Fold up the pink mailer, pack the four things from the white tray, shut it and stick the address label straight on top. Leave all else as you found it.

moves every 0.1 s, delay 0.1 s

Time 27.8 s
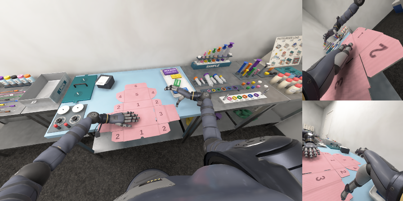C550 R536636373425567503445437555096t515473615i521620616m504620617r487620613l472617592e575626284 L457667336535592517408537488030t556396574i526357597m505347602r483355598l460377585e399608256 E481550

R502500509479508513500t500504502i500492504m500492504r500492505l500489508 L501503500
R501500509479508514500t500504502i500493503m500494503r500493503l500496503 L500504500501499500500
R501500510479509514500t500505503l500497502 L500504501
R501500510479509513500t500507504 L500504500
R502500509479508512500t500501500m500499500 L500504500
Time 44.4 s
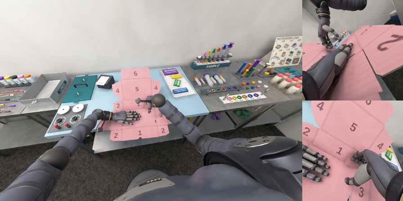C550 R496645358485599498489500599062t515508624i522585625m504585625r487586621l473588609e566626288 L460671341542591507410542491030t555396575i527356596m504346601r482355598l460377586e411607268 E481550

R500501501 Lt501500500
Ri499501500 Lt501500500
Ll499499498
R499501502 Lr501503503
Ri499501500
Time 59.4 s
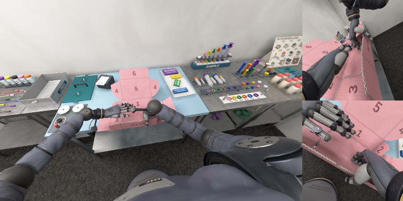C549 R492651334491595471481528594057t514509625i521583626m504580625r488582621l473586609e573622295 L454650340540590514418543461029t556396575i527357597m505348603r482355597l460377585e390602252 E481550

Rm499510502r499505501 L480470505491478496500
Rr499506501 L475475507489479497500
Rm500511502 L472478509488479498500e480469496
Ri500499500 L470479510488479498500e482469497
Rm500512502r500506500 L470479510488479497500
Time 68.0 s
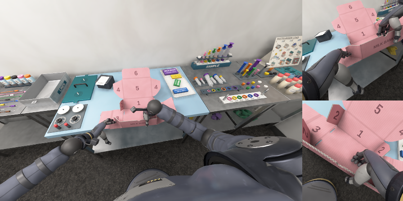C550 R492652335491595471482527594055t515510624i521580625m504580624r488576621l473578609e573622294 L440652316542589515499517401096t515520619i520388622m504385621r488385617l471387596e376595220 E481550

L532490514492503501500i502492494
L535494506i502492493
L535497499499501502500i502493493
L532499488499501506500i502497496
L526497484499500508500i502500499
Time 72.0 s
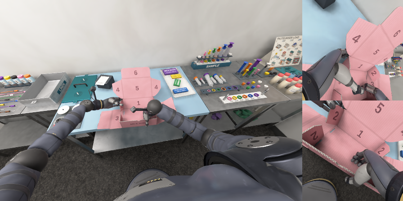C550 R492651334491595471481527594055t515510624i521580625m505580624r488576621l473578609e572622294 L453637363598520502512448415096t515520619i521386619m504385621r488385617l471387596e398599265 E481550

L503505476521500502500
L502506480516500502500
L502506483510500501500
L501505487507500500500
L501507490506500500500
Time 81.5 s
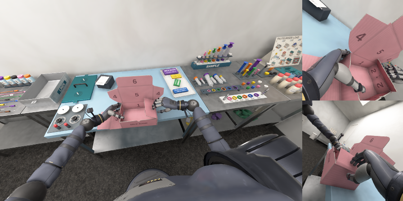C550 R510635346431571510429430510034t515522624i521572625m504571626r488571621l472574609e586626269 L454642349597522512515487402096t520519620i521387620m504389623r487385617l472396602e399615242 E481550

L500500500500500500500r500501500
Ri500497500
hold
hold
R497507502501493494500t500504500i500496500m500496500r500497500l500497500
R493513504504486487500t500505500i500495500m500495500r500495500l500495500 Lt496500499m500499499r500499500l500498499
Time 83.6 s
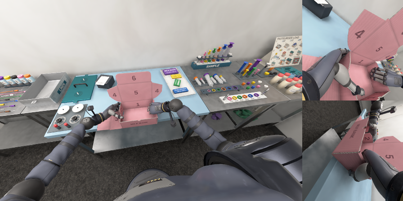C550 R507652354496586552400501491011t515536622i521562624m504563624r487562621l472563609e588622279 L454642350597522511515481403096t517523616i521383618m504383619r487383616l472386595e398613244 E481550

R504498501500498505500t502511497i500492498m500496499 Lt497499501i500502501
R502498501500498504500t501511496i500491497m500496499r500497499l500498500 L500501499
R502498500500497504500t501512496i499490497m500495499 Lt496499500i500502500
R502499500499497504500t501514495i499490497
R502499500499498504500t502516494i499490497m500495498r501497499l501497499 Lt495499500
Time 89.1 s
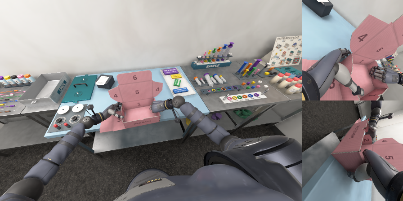C550 R509652357491586551402501481009t515530624i521554626m504554626r488554622l472553610e591618284 L454641350597521510515478404096t516523617i521384618m504383619r487383616l472386595e397612245 E481550

Rt502517495i499493496m500498498
Rt502522493i499491495m500497497r500496498
Rt502520494m500496498r501495498
Rt502520493i500489495m500495498
Ri500489496r501495498
hold
Rt501515496i499492497m500497499r500496498
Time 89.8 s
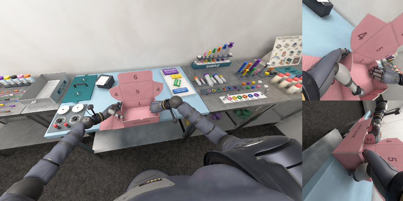C550 R509652357498585552402507484004t515533624i522552625m504552625r487551622l472551609e590619285 L454641350597521510515478404096t516523617i521384618m504383619r487382616l472386595e397612244 E481550

R502499502500501501500t500505499i499497499m500499500r500499500 L502500501
R504499503t500499500i500501500m500501500r500501500l500501500 L504500502
R503499502500501502500t500498500i500503500m500502500r500502500l499502500 L505500503
R500499501500500502500t500497500i500504500m500504500r500504500l499503500 L504500503500499500500
R499499500500499502500t500497500i500504500m500505500r500504500l500505500 L503500502
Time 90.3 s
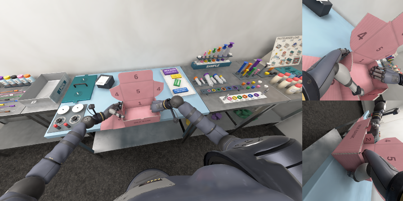C550 R510652358496585552401505485010t515530625i522554626m504554625r487553623l472552609e590619285 L456641351597521510515478404096t516523617i521384618m504383619r487382616l472386595e398612245 E481550

R498500499499499502500i500508500m500508500r500513501l500510500 Lt499499500
Rt500499499i499508499m500506500r501508499
Ri499507499l500508500
R500500500t500501499 L500500500
Rt500504500r500497499l501500500
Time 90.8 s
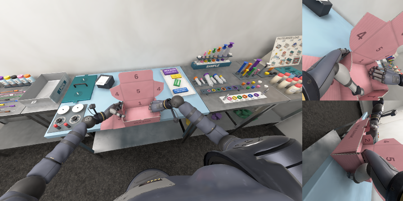C550 R509652358494586551401503484023t515526624i521565625m504563625r488564622l472564609e591619285 L456641352597521511516478404096t516523617i521384618m504383619r487382616l472386595e398612246 E481550

Rt501512498i500495499m500497499r500495500l500496500
Rt502523494i500489498m500494498
Rt503531488i500483495m501490496l500498500 Lt498500500
Rt502524490i500488496r500495498
Rt501513496i499493498m500494498r500493497l500499500
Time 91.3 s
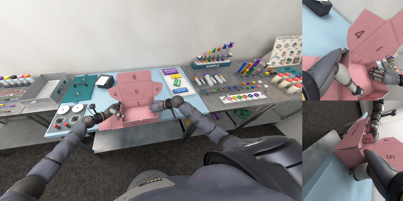C550 R509652358494586551401503484004t516539622i521559624m504559624r488560622l472561609e591619285 L456641352597521511516477404096t515523617i521383618m504383619r487382616l472386595e398612246 E481550

Rt501512496m500494498
R500499501t502522490i499488496m500491497r501493497
R500499502t503525488i500487495m500491496 L501500499
R502499502500498503500t503527487i500485494m500490496l500497500
R503499501500497505500 L501501498
R503498501500497505500 Li499501501
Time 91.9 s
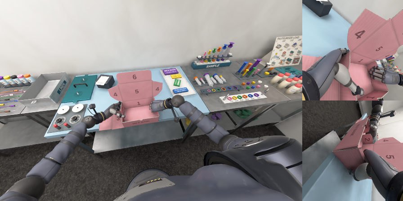C550 R510652358491586551402500482004t515539622i522557624m503558624r488558621l472559609e591618285 L457641351597521511516477404096t515523617i521383618m504383619r487382616l472386595e398612246 E481550

R503498500499498505500m501490495 L500500499
R503498501499498505500l501498500e502501496
R502498501499498504500 L500500500501500500500
R501499500500498504500
R501499500500498504500 Li500501500
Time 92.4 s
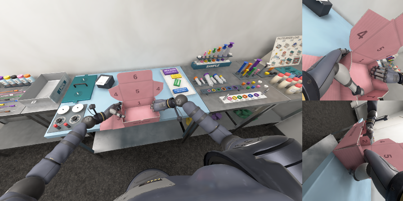C550 R510651358482585549403493477003t516538623i522557624m504557624r488558621l473558610e593618284 L457641351597521511516478404096t516523617i521384618m504383619r487382616l472386595e398612245 E481550

hold
Lt497500501
R500499500500500502500
Li500499500
R500499499m501491496l500497499
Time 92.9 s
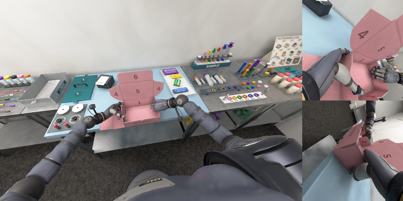C550 R511651358480585549403491476003t516538623i522556624m504557624r488557621l473558610e594617284 L457641351597521511516478404096t515524618i521384618m504383619r487382616l472386595e398612245 E481550

R500500499499499502500t502525489i498488495 Lt497498500l499499499
R500504500499498503500t501520492i498491496m501493497r500495498
R500508502499498504500t501516494i499493497m500494497r500496498 Ll499500500
R501511502500498504500t501514495i500495498m500495497r500496499l501498499 Lt497498500l500499499
R501514501t500512496i500497499m500496498 Ll500499499
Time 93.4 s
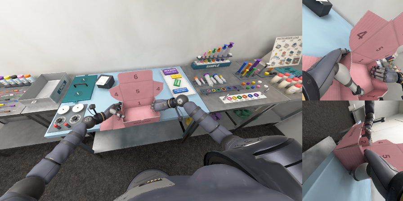C550 R510652359477585547404488475004t515537623i520556624m504556624r488557621l472558609e593618285 L457641351597521511516478404096t516523617i521383618m504383619r487382616l472387596e398613246 E481550

R502515501t500511496i500498499m501497498r501497499 Lt496498500
R502518501t501513496m500499499r500499500l500499500
R502520501t501512496 Lt495499500
R503522501m500499500
Rt502512497 Li501501500
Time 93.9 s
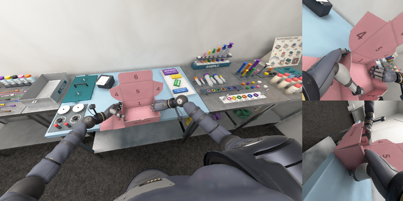C549 R510653360477585547404487476005t514536623i521556623m504557624r487557621l472558609e593618286 L457641352597521511516478404096t516522617i521383618m504383619r487382616l472388597e398613247 E481550

Rt502511497i500499500
Lt496500500
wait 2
R502514501501498501500t501506499m500499500r500499500l500499500 L498501506t499492505i500508505m500509505r500510506l500513509
R502507501t501500500i500500499m500499500r500499500l500499500 L493499509t500488506i499511506m500512506r500514506l500516510
R501502501501499502500t500498500i500502500m500501500r500501500l500502500 L485496509t501489505i499512506m500512505r500514505
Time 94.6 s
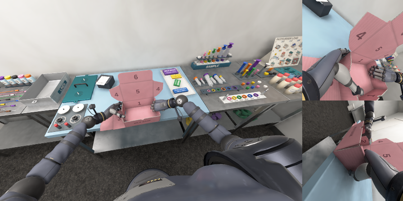C549 R510653360478586546404488476006t514535624i521556624m504557625r487557622l472558610e593618286 L456641352597521511516478404096t514522618i522385619m504385620r487384617l472390599e398612247 E481550

R501498501t500497500i500503500m500503500r500503500 L478493506t501486503i500512503m500511502r500513501l500509504
R500497500t500496500i500504501m500505500r500504500l500505500 L470491501t501490502i500509502m500511501r500513500l500511503
R499495499501500501500t500492500i500509501m500510500r500512500l501509500 L465490496i500511501m500513500r500512500l500512502
R499489498t501492500i500509501m500510500r500509500l501509500 L463490486502500501500t500499500i500513500m500512500r500512500l500512500e483490485
R501483497i500507501r500508500l500508500 L466492478504500503500t500499500i500511500m500512500r500512500
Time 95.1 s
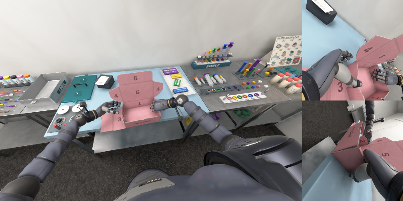C550 R510651359477586546404487476017t514530624i521561624m504562625r487562622l472563610e593617284 L443637353597521511516478404084t515503624i521403626m504405625r487407621l473414610e394610245 E481550

R501479495i500504501m500504501l499505500 L477496475511499508500t500491500i500511500m500512500r500512500l500508499
R501476494 L491500476518498512500t500488500i500512500m500512500r500512500
R501469493 L498503476522497514500t500489500i500512500m500512500r500510500
R500465492499500500500i500501500 L500503476522498514500t500489500i500510500m500505500r500505500
R492470491495502498500 L501504476522498514500t500489500m500505500r500503500
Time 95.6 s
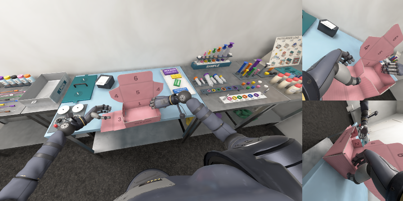C550 R510639356477585546404487476031t515524624i521569625m504570626r487570622l472572610e597614286 L433636341592533520520505402054t515492625i521423626m504424625r488425622l473426609e390611229 E481550

R485479492490504496500 L501504476522498513500t500489500m500503500
R479487495486506495500 L501505475522498513500t500495499i500504499
R476492496483507494500 L501505476522498514500t501481496i500511497m500507498
R474495496482507493500 L501505476522498515500t500498500i500501500m500501500e531517472
R474497496482507493500 L501505475522498514500t501488498i500504499m500503499e532515475
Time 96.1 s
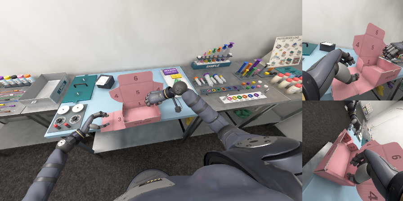C550 R503629352486594530401490486031t515523624i521570625m504570626r487570622l472572610e589613297 L432638328581544540517548414031t516478624i521433625m504430625r488428622l473426609e402621211 E481550

R476500497482507494500 L500505475522497514500t499506502i500493502m500497501e535514478
R478505498483506494500 L500506476522497514500e536512483
R482516500489504496500 L502508478522498515500i500495501e534510488
R486527502495502498500 L503511479522498514500e532509492
R492534502 L503517478521493512500
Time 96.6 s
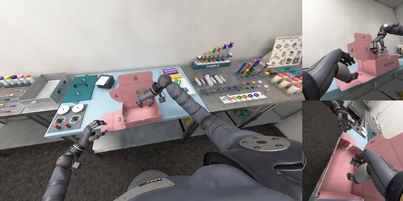C550 R491631350499600502400499499031t515523624i521570625m504570626r487570622l472572610e573612307 L432641316566543562503581441032t515477625i521429626m504429625r488428622l473426609e421628200 E481550

R496533502 L504524477519489510500
R499530501 L507533477518485507500
R500526501 L508541480518483505500
R500524500 L508544484517482505500
R500522500 L507542489514483504500
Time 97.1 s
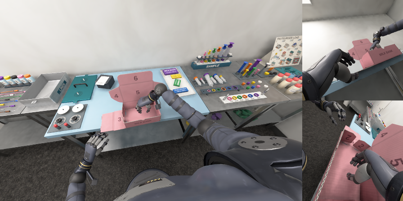C550 R488648351500600500400500500031t515523624i521570625m504570626r487570622l472572610e570616303 L433655305543525587497596473033t515477625i521429625m504429625r488428622l473426609e444632199 E481550

R499518500 L503535499508490502500e502504527
R500513500 L500526507503497501500
R501511500 L497514508
Rt500501501
Rt501502500i500499500m500499500
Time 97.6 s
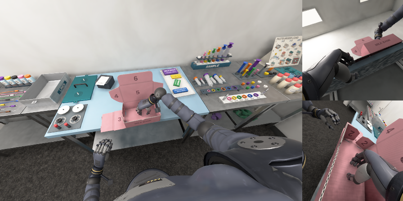C549 R488654351499600501400499500031t515523624i521569625m504569625r487570622l472572610e570618302 L434671305527513595497599487033t515477625i521429625m504429625r488428622l473426609e447634212 E481550

Rt501507499i500497499
R501511500t501510498i500496499m500498499 L500501502
hold
Ri500498500 L499502510500499500500
L498504526500498500500
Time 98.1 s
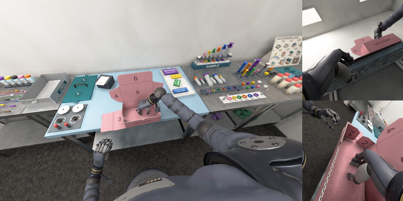C549 R488654351500600501400500500028t515524623i521566624m504568625r487570622l472572610e570617302 L434671305527514595497599487033t515477625i521429625m504429625r488428622l473426609e447634212 E481550

Rt501508499 L497504535499498500500
L495501533
Rt500503500i500501500 L494494523498500500500
Rt500501501i500503501m500501501 L494484513497501500500
Rt500498501 L496478505495503499500
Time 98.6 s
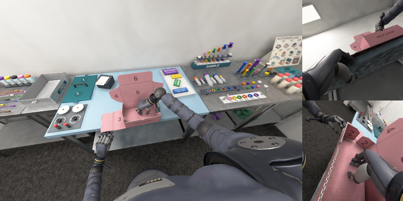C550 R488654351499600501400499500022t515529623i521564624m504567624r487570622l472572610e570618302 L432671319525515596497599486033t515477625i521429625m504429625r488428622l473426609e445634223 E481550

Rt500497501i500504501m500502501 L497475502495504499500e502501475
L497475503493505500500e496500475
Rt500496501 L497474504490507501500e489498476
Ri500504501 L498473506488510503500e478497478
L499471508487513506500m499499500
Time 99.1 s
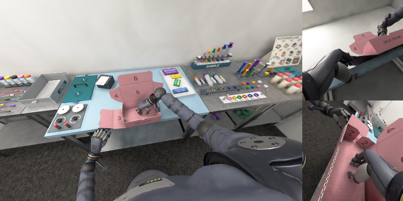C549 R488654351499600501400499500022t515529623i521565624m504567625r487570622l472572610e570618302 L431658320533526590495596474033t515477625i521429625m504430625r488428622l473426609e444634211 E481550

L501469513486516508500m499498500
Rt500495501i500505501 L503467517485517510500
L506467519485518512500m501500500
L509470519486519513500m501501500
L513474518488517512500
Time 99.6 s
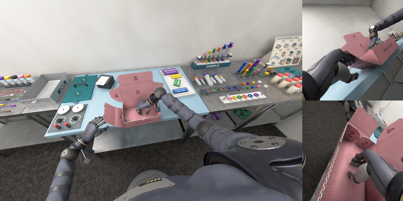C549 R488654351499600501400499500022t515528623i521565624m504567624r487570622l472572610e570618302 L433642326550555567469584455033t515478625i521430625m504428625r488428622l473426609e418629209 E481550

L519478517491514509500i500498500
L525482515495511505500
L530487513498509502500e494495524
Rt500496502 L532492512499509500500
L532498514499511501500i501498500
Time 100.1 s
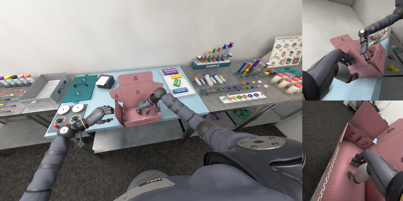C549 R488654351499600501400499500023t515528623i521565624m504567624r487570622l472572610e570618302 L445632333555570546446571455033t515478625i521430625m504429625r488428622l473426609e402621224 E481550

L526506516499512501500i501497500
Rt500496501i500503501 L517515518499512502500
L509516515499510502500i500495501
L504510509
Li500498501
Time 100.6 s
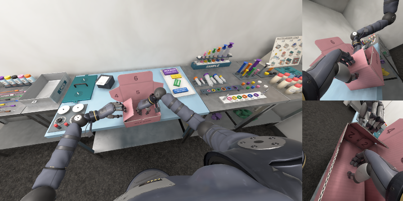C549 R488653351499600501400499500024t515528623i521567624m504568625r487570622l472572610e570618302 L456635339561572533436569466034t515478625i522429625m504429625r488428622l473426609e406620241 E481550

hold
Li500499501
Rt500496501 L501505504499504503500t500494500i500505500m500505500r500505500l500505500
L503510508499512509500
L505515511500515517500t500494499i500507499r500505500l500505500
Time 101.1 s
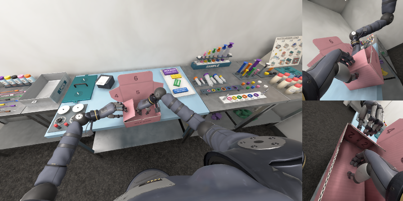C549 R488653351499600501400499500024t515528623i521567624m504568625r487570622l472572610e570618302 L456635340561572532435569467034t515477625i521427626m504429625r488428622l473426609e406620243 E481550

L505519512504512524500t500500499i500506500m499500500r500505500l500505500
L506522512507507530500t500499500i499500500l500505500
L507524511510501533500t500492498i499504499m500502499r500503500
L505525511513495534500r500501500
L503523510514492531500t501489498
